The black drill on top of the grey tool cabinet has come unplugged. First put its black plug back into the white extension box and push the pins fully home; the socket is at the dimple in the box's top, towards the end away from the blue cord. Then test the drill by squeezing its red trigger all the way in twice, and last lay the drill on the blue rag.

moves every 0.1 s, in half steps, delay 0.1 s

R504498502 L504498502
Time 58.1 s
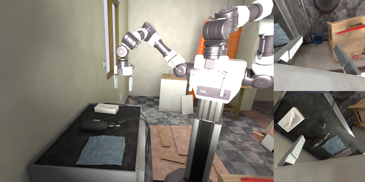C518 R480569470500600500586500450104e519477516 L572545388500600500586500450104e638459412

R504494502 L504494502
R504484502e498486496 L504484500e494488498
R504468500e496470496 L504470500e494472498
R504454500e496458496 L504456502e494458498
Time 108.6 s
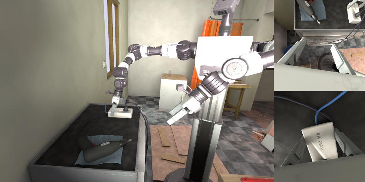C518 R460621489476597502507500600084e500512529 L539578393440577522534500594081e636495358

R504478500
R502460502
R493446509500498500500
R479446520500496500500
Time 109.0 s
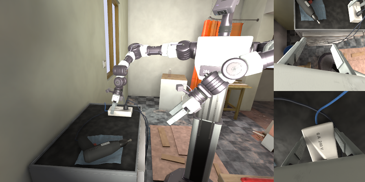C518 R459617489475597502507500600084e500511530 L539578393440577522534500594081e636495358

R458464535500494498500
R439488549500490498500
R430504555500488500500
R426506560500488500500
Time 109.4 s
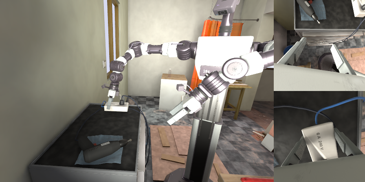C518 R450612496476597501502500600084e501507533 L539578393440577522533500594081e636495358

R428504557500490500500
R430506557500490500500
R442514550502490502500
R453520542502492502500
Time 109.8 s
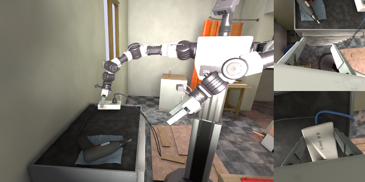C518 R434615506476597498494501600084e500510531 L539578393440577522533500594081e636495358

R474526526
R493526509
R506518500
hold
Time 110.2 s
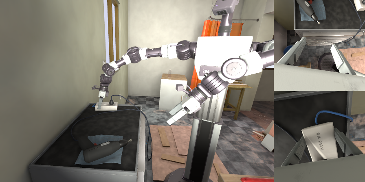C518 R429621511475597498491500600084e499517526 L539578393440577522534500594081e636495358

hold
hold
hold
hold
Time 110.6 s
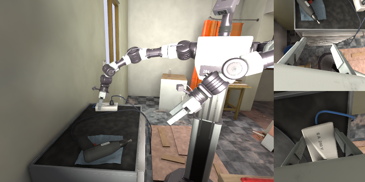C518 R429621511475597498491499600084e498518526 L539578393440577522533500594081e636495358

hold
R506494500500500498500
hold
hold
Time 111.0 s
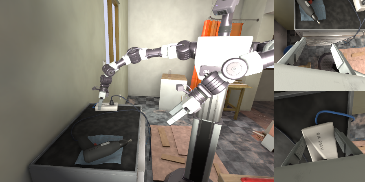C518 R429621511476597498491499600084e498518525 L539578393440577522533500594081e636495358

R506496500
hold
hold
hold
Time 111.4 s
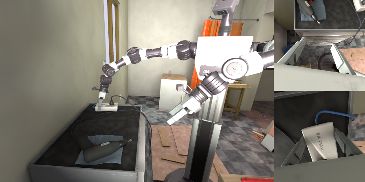C518 R429621511476597498491499600084e498518525 L539578393440577522533500594081e636495358

hold
hold
hold
hold
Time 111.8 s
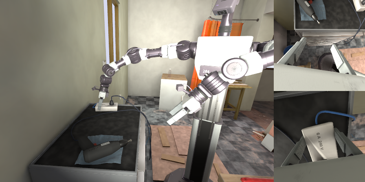C518 R429621511476597498491499600084e498518525 L539578393440577522534500594081e636495358

hold
hold
hold
hold
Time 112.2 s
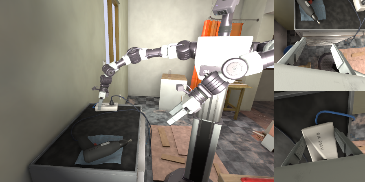C518 R429621511476597498491499600084e498518525 L539578393440577522533500594081e636495358

hold
hold
hold
hold
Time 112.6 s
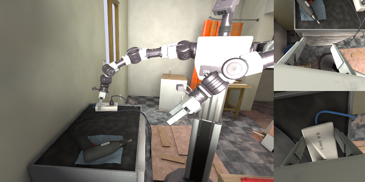C518 R429621511476597498491499600084e498518525 L539578393440577522533500594081e636495358

hold
hold
hold
hold
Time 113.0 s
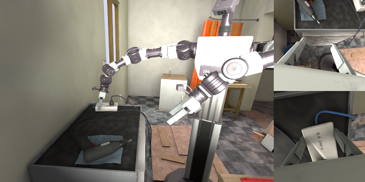C518 R429621511476597498491499600084e498518525 L539578393440577522533500594081e636495358

hold
hold
hold
R508496495500504498500
R507496491500510498500
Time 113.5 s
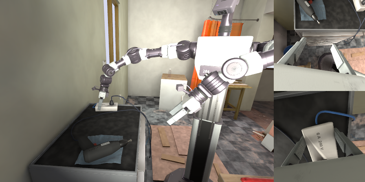C518 R429621511476597498491499600084e498518525 L539578393440577522533500594081e636495358

R507498491
R506502498500504502520
hold
hold
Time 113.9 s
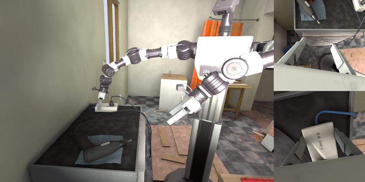C518 R429622509476597500496499600086e498519524 L539578393440577522534500594081e636495358

hold
R504498500
hold
hold
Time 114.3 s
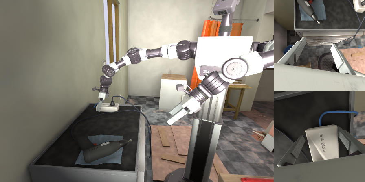C518 R430622509475597500496499600104e498519524 L539578393440577522533500594081e636495358

hold
hold
R504482502
R504464502
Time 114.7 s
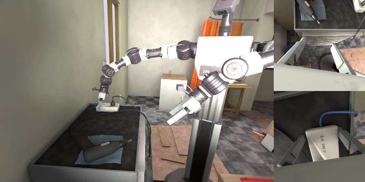C518 R430622509476597500496499600104e498519524 L539578393440577522534500594081e636495358

R504442502
R506430502
R504420502
R504418500
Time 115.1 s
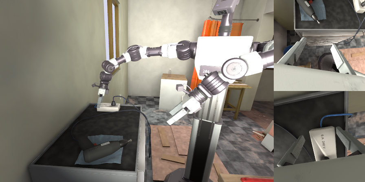C518 R430612509475597500496499600104e499513528 L539578393440577522534500594081e636495358

R504420502
R504426502
R504440502
R504456500
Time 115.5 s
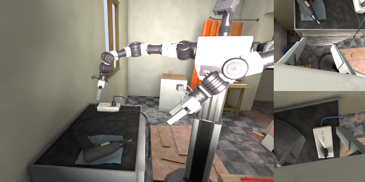C518 R430595509475597500496499600104e501506532 L539578393440577522533500594081e636495358

R504476500
hold
hold
hold
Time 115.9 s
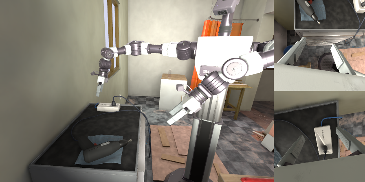C518 R430591509475597500496499600104e501505532 L539578393440577522533500594081e636495358

hold
hold
hold
hold
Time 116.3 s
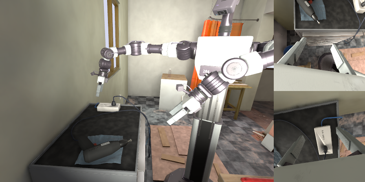C518 R430591509476597500496499600104e501505532 L539578393440577522534500594081e636495358

hold
hold
